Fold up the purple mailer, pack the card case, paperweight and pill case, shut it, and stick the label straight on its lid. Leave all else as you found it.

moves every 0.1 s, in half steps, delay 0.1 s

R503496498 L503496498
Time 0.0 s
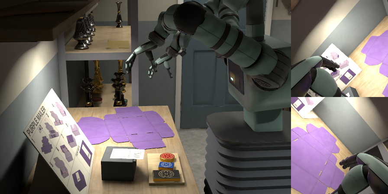C517 R520608681500600500400500493080t513490603i518589604m503590605e597515695 L499577582500600500600500507080t513510603i518411604m503410605e535522510

R503490498 L503490498e506486503
R503474498e496476498 L503474498e516462507
R503458498501500502500e495458496 L505458497501500502500e524442509
R503448498e492446491 L508448498e526436508
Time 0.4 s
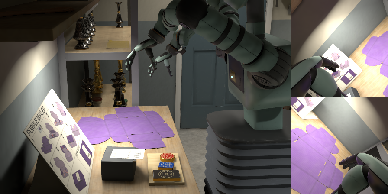C517 R520603681500600500400500493080t513490603i518589604m503590605e597510693 L499572583500600500600500507080t513510603i518411604m503410605e538514511

R503448498e491444489 L505448497e521442508
R502454499e495456499 L501456497e514450508
R500462500e497468511 L499464498e512456509
R499474498e499484526 L497476499e508460509
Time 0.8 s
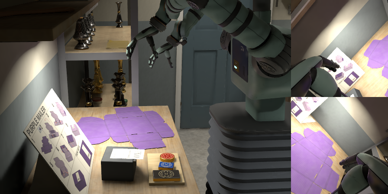C517 R520593681500600500400500493080t513490603i518589604m503590605e596499692 L499562583500600500600500507080t513510603i518411604m503410605e543502513

Re499496522 Le504478507
R502496499500500500500 L501498497500500500500
hold
hold
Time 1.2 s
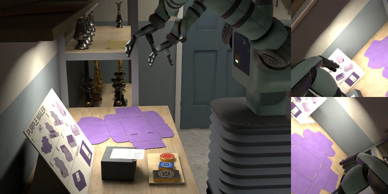C517 R520593681500600500400500493080t513490603i518589604m503590605e595498695 L499561583500600500600500507080t513510603i518411604m503410605e543499514

hold
hold
L504500500500502500500
L504510500501506497500
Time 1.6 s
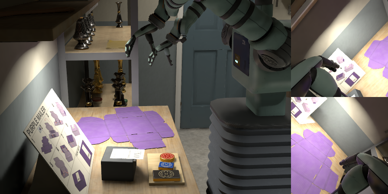C517 R520592681500600500400500493080t513490603i518589604m503590605e595498694 L499561582500600500600500506080t513510603i518411604m503410605e543499514

L504522500500510496500e480532489
Re500504504 L503534498500514493500e471550482
L502546496502518492500e465566476
L507554496505520493500e465580467
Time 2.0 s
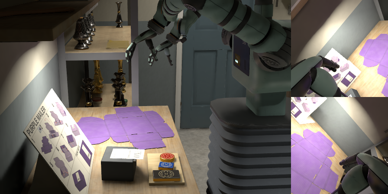C517 R520592681500600500400500493080t513490603i518589604m503590605e596499695 L499569583505600500600495496080t513510603i518411604m503410605e537509509

L509560495508522493500e467592464
L507562491509524495500e470610457
L506564487511522498500e480626449
L504562479513518499500e493632448
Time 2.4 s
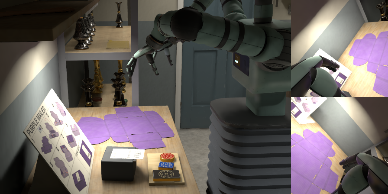C517 R520592681500600500400500493080t513490603i518589604m503590605e596498694 L501583582509599505597492478080t513510603i518411604m503410605e531533500

L501562469514514501500e509636444
L499562459515510505500e526638441
L496564446511504507500e541640443
L494562434508498509500e558634445
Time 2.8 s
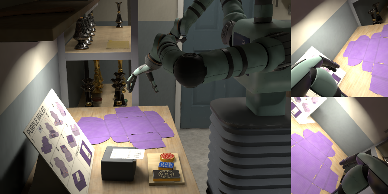C517 R520592681500600500400500493080t513490603i518589604m503590605e596499695 L500597574507599514595498470080t513510603i518411604m503410605e537562488

L496562421506492510500e572624449
L500562412502488511500e584612453
L505560406497486511500e590598459
L508558403492484510500e591582465
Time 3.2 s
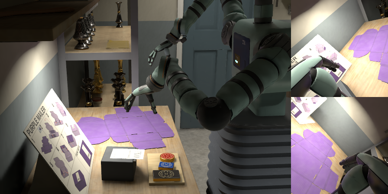C517 R520592681500600500400500493080t513490603i518589604m503590605e596498695 L499611555498599516597506478080t513510603i518411604m503410605e555587477

L513554404488482507500e589566473
L519546410487484505500e583552479
L521540421487486505500e573540483
L521532432486488504500e560530488
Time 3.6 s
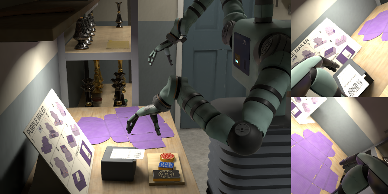C517 R520592681500600500400500493080t513490603i518589604m503590605e596499695 L502622535492599507599508489080t513510603i518411604m503410605e573599472

L518522448489490502500e544518493
L513512467494494501500e527510495
L505504485496496500500
hold
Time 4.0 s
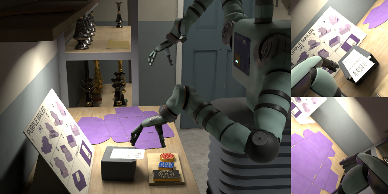C517 R520592681500600500400500493080t513490603i518589604m503590605e595499695 L505626527491600501599509493080t513510603i518411604m503410605e580602471

hold
hold
hold
hold
L503496498
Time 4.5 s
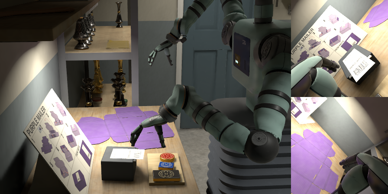C517 R520592681500600500400500493080t513490603i518589604m503590605e596499695 L505626527492600500599508494080t513510603i518411604m503410605e580602471

L503496498
L503496498
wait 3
B498494500
B494484500
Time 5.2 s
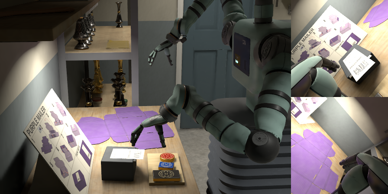C517 R520592681500600500400500493080t513490603i518589604m503590605e596499696 L505626527492600501599508494080t513510603i518411604m503410605e581602472

B491473500
B488463500
B484455501
B481448501
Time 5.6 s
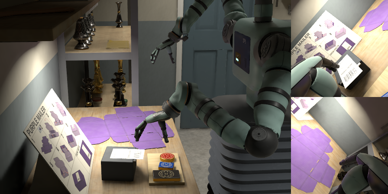C517 R523592694500600500400500493080t513490603i518589604m503590605e599498706 L509626540492600501599508494080t513510603i518411604m503410605e583602482

B480443500
B479440500
B479439500
B480441500
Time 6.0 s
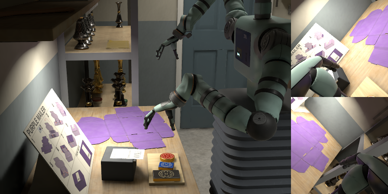C517 R531592724500600500400500493080t513490603i518589604m503590605e607499738 L517625570492600501599508494080t513510603i518411604m503410605e592602514

B481444501
B483450501
B485457500
B488467500
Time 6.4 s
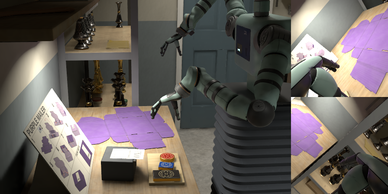C517 R537593748500600499400500493080t513490603i518589604m503590605e613499761 L523625593492600500599508494080t513510603i518411604m503410605e598602536

B492478500
B496488500
hold
hold
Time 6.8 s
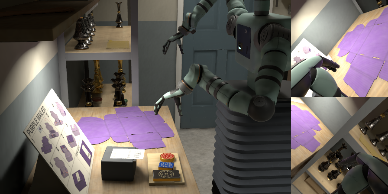C517 R539592754500600500400500493080t513490603i518589604m503590605e615498767 L525625599491600500599509494080t513510603i518411604m503410605e601601543

hold
hold
hold
hold
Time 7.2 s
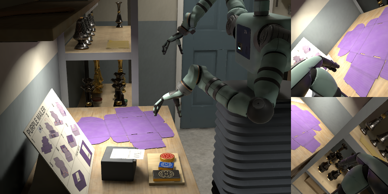C517 R539592753500600500400500493080t513490603i518589604m503590605e615499767 L525626599492600501599508494080t513510603i518411604m503410605e600602543

hold
hold
hold
E510501
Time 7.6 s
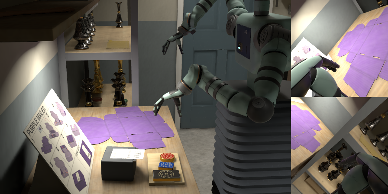C517 R539592753500600500400500493080t513490603i518589604m503590605e614499767 L525626599492600500599508494080t513510603i518411604m503410605e600602543

E535504
E568507
E595509
E605510
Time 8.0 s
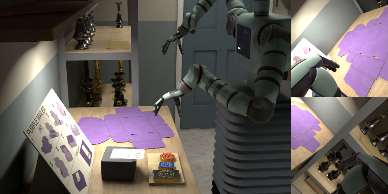C517 R539592753500600500400500493080t513490603i518589604m503590605e615499767 L525626599492600500599508494080t513510603i518411604m503410605e600602543

E594509
E565507
hold
hold
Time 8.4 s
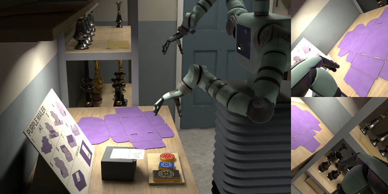C517 R539592753500600500400500493080t513490603i518589604m503590605e615499767 L525626599492600500599508494080t513510603i518411604m503410605e600602543

hold
hold
hold
hold
R473520474502498498500 L488506501498498498500
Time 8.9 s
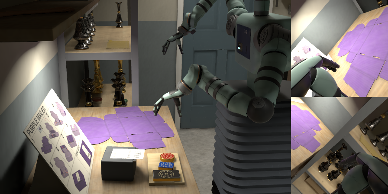C517 R539592753500600500400500493080t513490603i518589604m503590605e615499767 L525626599492600500599508494080t513510603i518411604m503410605e600602543

R443542451504494498500 L474516503496496496500
R429550446506494498500 L466520504494496494500
R429548450506496498500e446706577 L466520504494496494500
R433546448504496500500e438710541 L468518504494496494500
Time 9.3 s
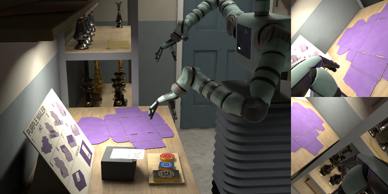C517 R525603743503600504401503489080t513490603i518589604m503590605e603532785 L518630599496600497600504497080t513510603i518411604m503410605e594602547

R435546442506494500500 L470516502494496496500
R435546438506494500500 L470518500494496496500
R433548436506494500500 L470520498496496494500
R431548438506494498500 L468518500496496494500
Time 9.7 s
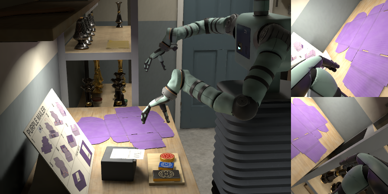C517 R512613732504600507401505486080t513490603i518589604m503590605e591558783 L512634600501600493600499500080t513510603i518411604m503410605e589603551

R433548440506494498500 L468518502494496496500
R433548442506494500500 L470518504494496496500
R433550444506494500500 L468518502494496496500
R433548442506496500500 L468518502494496494500
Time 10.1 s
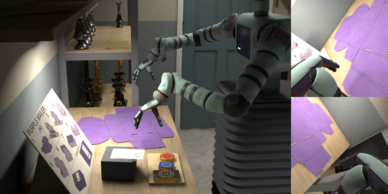C517 R495626718506599512402508481080t513490603i518589604m504589605e571578767 L503640600506599488600494503080t513510603i518411604m503410605e581602558

R433548442506496500500 L470518502496496494500
R435548442506494500500 L472520502496496496500
R435548442506494500500 L472522502494496498500
R435548442506494500500 L476524501496498498500
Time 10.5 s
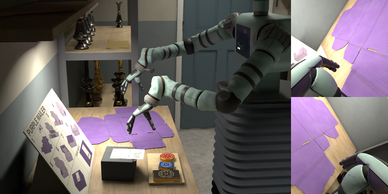C517 R481637705507598516403511478080t513490603i518589604m504590605e559584749 L496645601512598485599489507080t513510603i518411604m503410605e575600565

R437552444506494500500 L482528501496498498500
R448562455504496500500 L490532501498498498500
R466570470504496502500 L498532500
R485552485 L502526500
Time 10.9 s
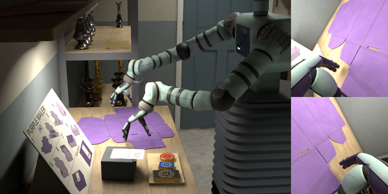C517 R469651696508598520404513475080t513490603i518589604m504590605e551587728 L493653601514598484599487508080t513510603i518411604m503410605e573600569

R498526496 L504518500
R502516500500500502500 L504514500
R504514500 L502512502
R502506500 L502510500
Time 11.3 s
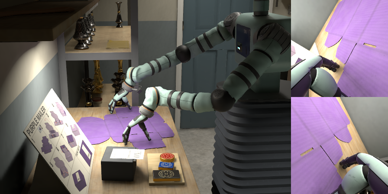C517 R469656695507598520404512475080t513490603i518589604m503590605e551588724 L493656601513598484599489508080t513510603i518411604m502411605e573601570

R502504500
R500504500
Lm502500501
R502504500 L502506500
R506502498 L506504502m502499501
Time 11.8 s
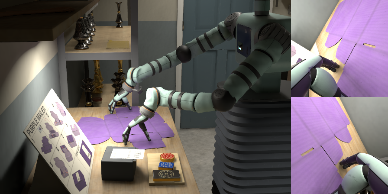C517 R469657695506598520404511475080t513490603i518589604m503589605e551589724 L493656601511598483599490508080t513510603i518411604m502411605e573601570

R512500495m501500501 L508502506
R516500493m502499501 L511500511m503500501
R518500495 L515500513
R528500498 L522502507
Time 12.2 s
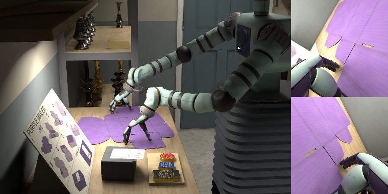C517 R470657694506598520404511475080t513490603i518590604m502592605e552589726 L494656602512598483599489508080t513510603i518411604m502408605e574602570

R540500498m502496501 L532502500m503503501
R556500497500502498500m502496501 L544502495500502496500m502505501e524508473
R572500494500504496500m502495501 L557502489500504496500m501506501
R587502493500504496500e537520548 L567502486500504496500m500507501
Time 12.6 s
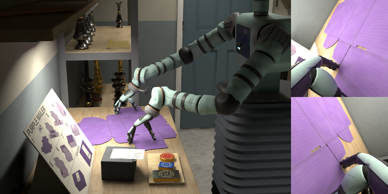C517 R480656693506598520403511476080t513490603i518590604m504591605e558594736 L501656602512598483599489507080t513510603i518410604m505407605e580605565

R597502491 L573502484500504496500m500507502
R601502490500504496500i501499501m500497501 L577502484500504496500
R599502490500504496500 L575502486500504496500m499505501
R591502491500504496500 L569502486
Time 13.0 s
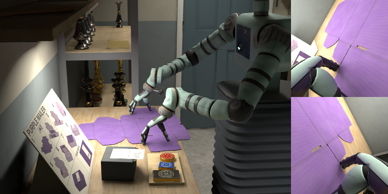C517 R500656692506598519403510479080t513490603i518589604m505589606e568599746 L517656599511598483599490504080t513510603i518410604m505410606e592608557

R579502492 L561502489500502496500
R560502495500502496500m500499500 L545502491500502496500
R540502496m499499500 L530502494
R522502499i500501500 L516502497m500502501
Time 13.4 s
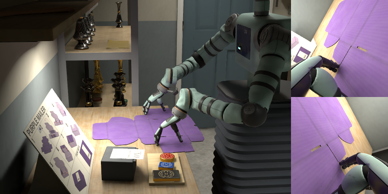C517 R515656690507598519402510481080t513489603i518588605m504589606e575603749 L527656598511598483599489502080t513510603i518410604m504412605e600609553

Lm500501501
Rm500499500
hold
R502496498498502498500 L502496498e494494496
R501474482488506501500e496496502 L488468495504496498500e484488493
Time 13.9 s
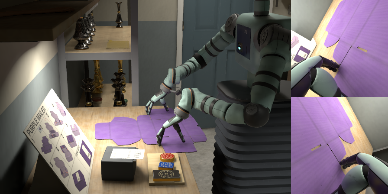C517 R517656690507598519403511480080t513489603i518589604m503590605e576603750 L528656597511598483599489502080t513511603i518410604m504411606e600609552

R502450464475510509500e502498502 L471438490510492501500m499500500
R515462453463520514500m500501500e524518497 L449448489526488505500m500498499
R529486446453530515500 L433476488541484512500
R537500440449532517500 L427492488549484515500
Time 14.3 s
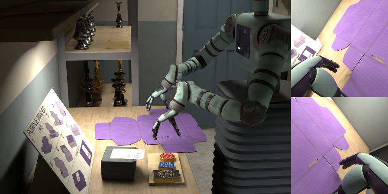C517 R518650681502600496400501491080t513489603i518589604m503589605e581607749 L520647596509600498599491508080t513511603i518411604m503412606e596606550

R538502438449534519500 L425496488551484515500
R538502438449534519500 L425498488551484517500
R538504438447532519500 L424502490551484517500
R538506438447532519500e585544449 L424504490551482517500
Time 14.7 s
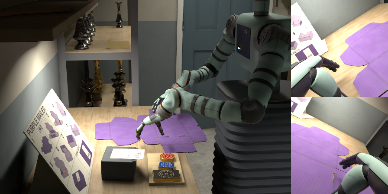C517 R525650668486592464402491515080t513489603i518589604m503589605e594616744 L504647594499595531599496516080t513511603i518411604m504411605e594605550

R538508438449534519500e588540439 L426506490549482517500
R535520442453532517500e586532431 L436520492543484514500
R531532450459526516500e576522432 L448532495535488512500
R522528469475514511500e545510456 L470524496520492509500
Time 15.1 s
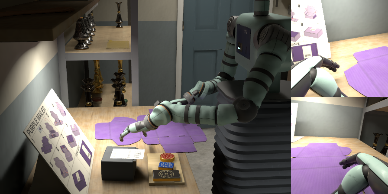C517 R532653653462568437411491545080t513489603i518589604m503589605e616625728 L487650593483575564596499528080t513511603i518411604m504411605e587605557

R511520489490504503500
R504514500 L502500502500498502500
R502512502500500502500
R502510502499502512500
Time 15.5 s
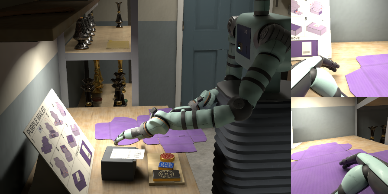C517 R534657650457561434413492549080t514489603i518589604m505590605e619626726 L484652593479570568595500530080t513511603i518411604m504411605e586606558

R504508502499502524500 L500498500
R504508502498500530500t495501500m497500500
R504508500498500530500t492502500e506502494
R504506498498500530500t490502500e503502490
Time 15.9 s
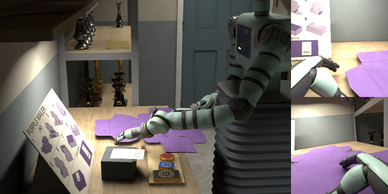C517 R534657651447551432416478549080t520488603i518589604m505590605e622626725 L484652593478571567595500530080t513511603i518411604m504411605e586606558

R504504498498500528500t489503500m497499500e526504467 L500498504
R502504498499502516500t487503500m497499500e528502464 L499498518506502500500
R500506500502502506500t487503500m497498500 L500500534510504503500
Rt486503500 L498498542512506505500
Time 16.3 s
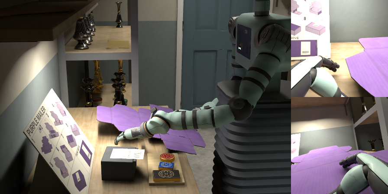C517 R535657650440541431420467550080t518489603i518589604m504592605e626626721 L484652596479569570596500529080t513511603i518411604m504411605e586606560

Rt486503500 L498498544512506503500
Rt485503499m496496501 L497500544512506503500
R496506502502502498500t484503499m496495501 L498498540512506503500
R496508502503502490500t483503499 L499494526510506503500
